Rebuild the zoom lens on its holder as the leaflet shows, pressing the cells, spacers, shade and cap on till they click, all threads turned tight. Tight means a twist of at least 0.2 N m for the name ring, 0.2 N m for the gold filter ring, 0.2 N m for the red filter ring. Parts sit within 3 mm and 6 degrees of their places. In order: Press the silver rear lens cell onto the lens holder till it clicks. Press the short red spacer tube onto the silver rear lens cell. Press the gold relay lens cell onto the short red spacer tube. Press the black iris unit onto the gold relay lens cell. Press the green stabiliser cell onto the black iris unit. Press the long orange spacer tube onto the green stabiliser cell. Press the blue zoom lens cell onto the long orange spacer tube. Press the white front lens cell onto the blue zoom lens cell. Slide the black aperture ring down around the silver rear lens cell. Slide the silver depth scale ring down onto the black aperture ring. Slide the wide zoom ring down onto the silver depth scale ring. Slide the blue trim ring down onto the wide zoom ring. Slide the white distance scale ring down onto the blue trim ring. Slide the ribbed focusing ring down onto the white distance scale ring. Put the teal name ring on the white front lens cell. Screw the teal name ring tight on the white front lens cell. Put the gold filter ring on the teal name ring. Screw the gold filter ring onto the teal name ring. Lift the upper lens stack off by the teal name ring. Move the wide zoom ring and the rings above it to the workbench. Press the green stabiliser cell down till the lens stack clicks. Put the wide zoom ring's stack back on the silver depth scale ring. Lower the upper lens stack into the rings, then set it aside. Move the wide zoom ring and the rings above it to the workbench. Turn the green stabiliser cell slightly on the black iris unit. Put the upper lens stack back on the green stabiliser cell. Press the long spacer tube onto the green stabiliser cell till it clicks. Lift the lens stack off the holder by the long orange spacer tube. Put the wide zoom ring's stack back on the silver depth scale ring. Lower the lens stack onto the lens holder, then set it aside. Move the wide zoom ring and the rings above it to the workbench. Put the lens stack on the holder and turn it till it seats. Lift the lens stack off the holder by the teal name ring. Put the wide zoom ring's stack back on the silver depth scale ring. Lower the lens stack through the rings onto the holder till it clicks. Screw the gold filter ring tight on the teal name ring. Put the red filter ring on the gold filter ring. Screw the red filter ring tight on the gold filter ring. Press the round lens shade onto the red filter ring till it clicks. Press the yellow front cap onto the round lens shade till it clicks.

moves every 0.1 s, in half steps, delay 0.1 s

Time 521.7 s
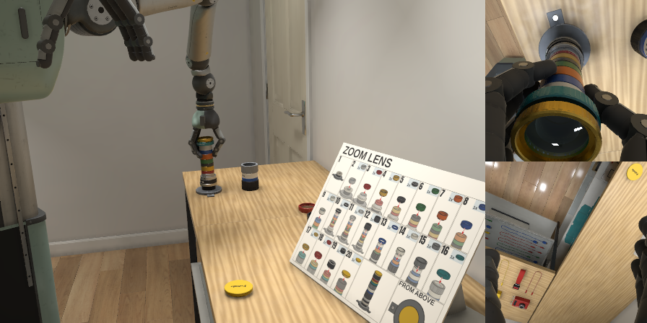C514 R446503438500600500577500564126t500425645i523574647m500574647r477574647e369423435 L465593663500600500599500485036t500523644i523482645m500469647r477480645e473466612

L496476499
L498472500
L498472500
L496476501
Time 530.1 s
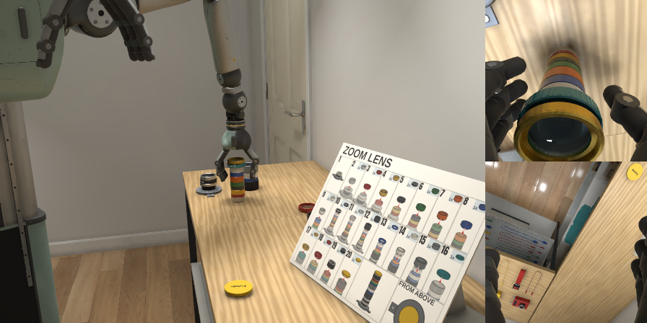C514 R446503438501600500577500564126t500425645i523574647m500574647r477574647e369423435 L490606634500600500599500485074t500547645i523455646m500455647r477455646e477462607

L496502501t500503500i500497500m500497500r500497500
L494504501
L494502501i500498500
Lr500499500
hold
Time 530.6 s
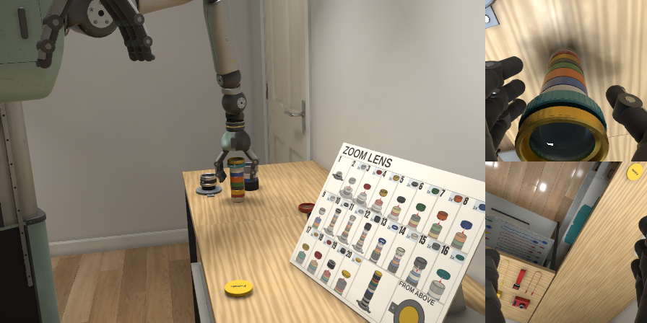C514 R446503438501600500577500564126t500425645i523574647m500574647r477574647e369423435 L490607634500600500599500485079t500549645i523452646m500452647r477452646e477463607

hold
L498498499500458500500
L498498499500414500500
L498498500500398500500
L496498501500396500500
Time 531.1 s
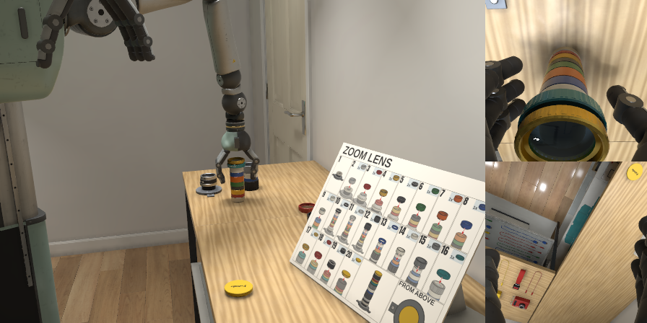C514 R446503438501600500577500564126t500425645i523574647m500574647r477574647e369423435 L490607633500600500599500517079t500549645i523452647m500452647r477452646e476463608

L496498501502394500500
L498498500502394500500
L496498501500398500500
L496498499500406500500
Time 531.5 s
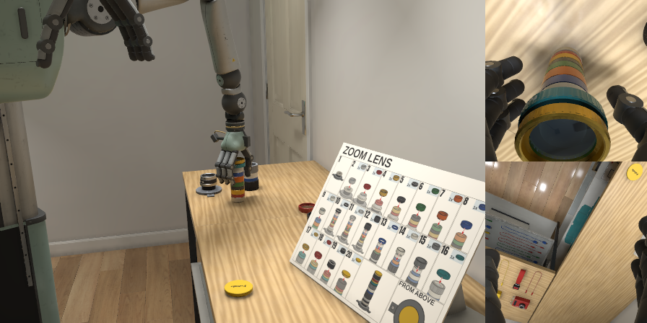C514 R446503438501600500577500564126t500425645i523574647m500574647r477574647e369423435 L490607634500600500564500577079t500549645i523452647m500452647r477452646e474462610

L496498501500444500500
L498498500500480500500
hold
hold
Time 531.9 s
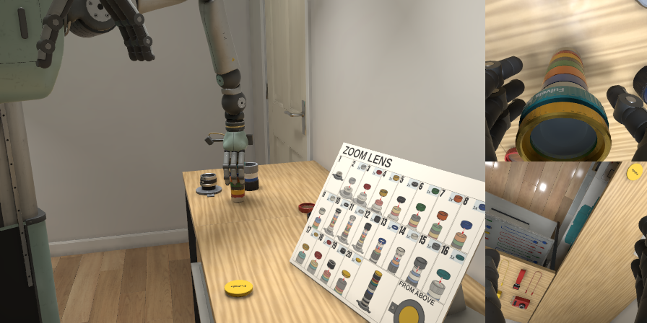C514 R446503438501600500577500564126t500425645i523574647m500574647r477574647e369423435 L490607634500600500514500599079t500549645i523452647m500452647r477452646e473462611

hold
L496498501500542500500
L496498501500586500500
L498498499500602500500
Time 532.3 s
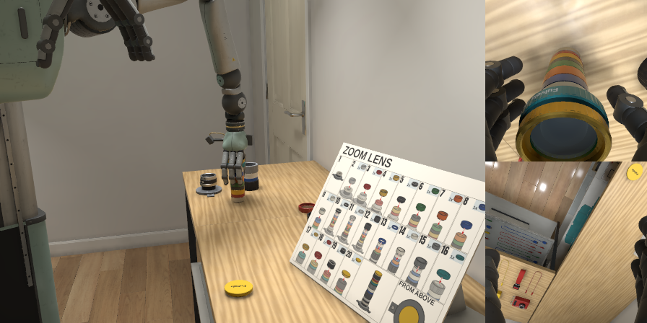C514 R446503438501600500577500564126t500425645i523574647m500574647r477574647e369423435 L490607634500600500527500596079t500549645i523452647m500452647r477452646e473462611

L498498499500604500500
L498498500498606499500
L496498501498606499500
L496498501500602500500
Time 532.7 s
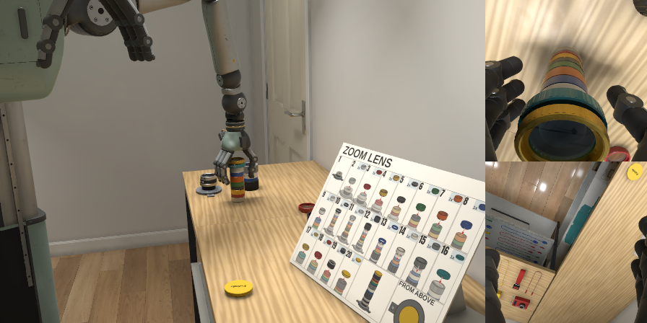C514 R446503438501600500577500564126t500425645i523574647m500574647r477574647e369423435 L490607634500600500592500540079t500549645i523452647m500452647r477452646e476463608

L498498500500602500500
L498498500500602500500
L498498500500600498500
L498498499500602498500
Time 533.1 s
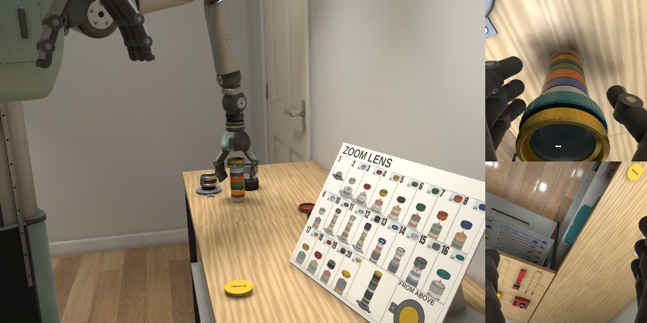C514 R446503438501600500577500564126t500425645i523574647m500574647r477574647e369423435 L489607634500600500593500464079t500549645i523452647m500452647r477452646e478463606

L498498500500604500500
L498496500500606500500
L498496500500606500500
L496498501500604500500
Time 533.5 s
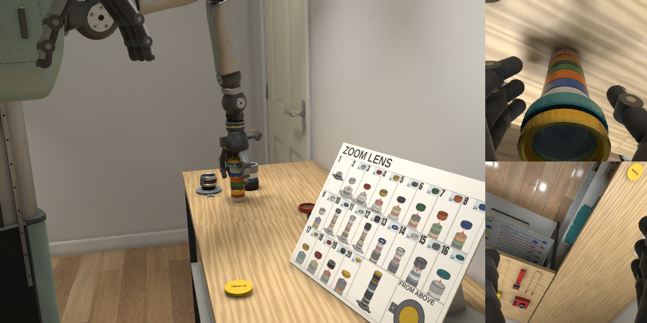C514 R446503438501600500577500564126t500425645i523574647m500574647r477574647e369423435 L490607634500600500540500408079t500549645i523452647m500452647r477452646e480464604

L498498499498596500500
L498498500498558500500
hold
L496498501500502500500
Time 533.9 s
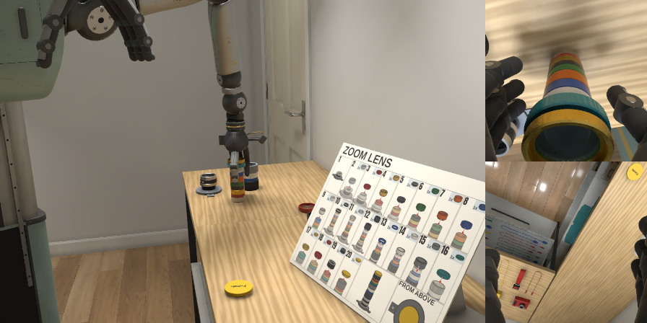C514 R446503438501600500577500564126t500425645i523574647m500574647r477574647e369423435 L490607634500600500486500401079t500549645i523452647m500452647r477452646e481465602

hold
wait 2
L498476499t500502500i500498500m500498500r500498500
L496450499
L494432501t500502500e497446480
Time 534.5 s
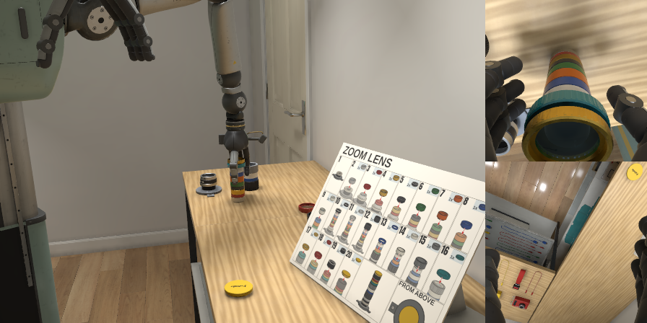C514 R446503438500600500577500564126t500425645i523574647m500574647r477574647e369423435 L490605634500600500485500401080t500549645i523452647m500452647r477452646e481463601

L496424499500498498500
L494426501500484498500
L491436506500468500500
L477452526500448500500
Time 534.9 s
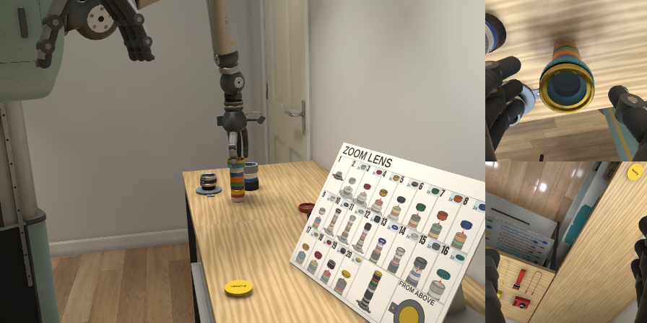C514 R446503438500600500577500564126t500425645i523574647m500574647r477574647e369422435 L489590634501600500490500400083t500551645i523450647m500450647r477451646e480451596

L459470545498430500500
L442490567498414500500
L431512580500406500500
L424536580500402500500
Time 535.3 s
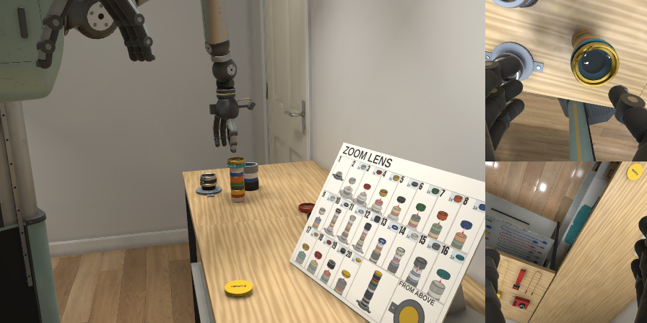C514 R446503438500600500577500564126t500425645i523574647m500574647r477574647e369422435 L482583643500600500540500408083t500551645i523450647m500450647r477450646e476447599

L428556577500400500500
L441570561500406500500
L455572546502420500500
L472564527502446500500
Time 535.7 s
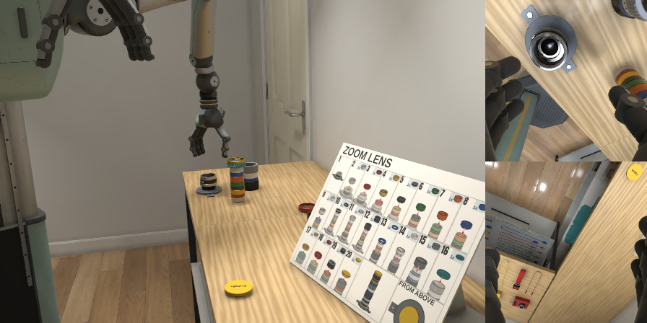C514 R446502438501600500577500564126t500425645i523574647m500574647r477574647e369422435 L467595659500600499591500459083t500551645i523450647m500450647r477450646e473463611

L487552513502470500500
L493532506
L497514503502496500500
Le505512495
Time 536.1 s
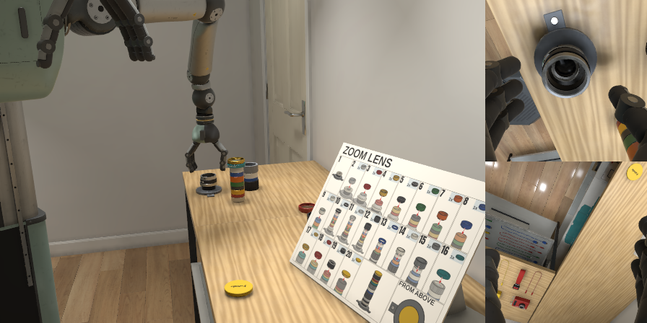C514 R446503438500600500577500564126t500425645i523574647m500574647r477574647e369423435 L464606663500600500599500485083t500551645i523450647m500450647r477450646e473477614

L496500501
hold
hold
L502478500500510500500t500499500i500501500m500501500r500501500
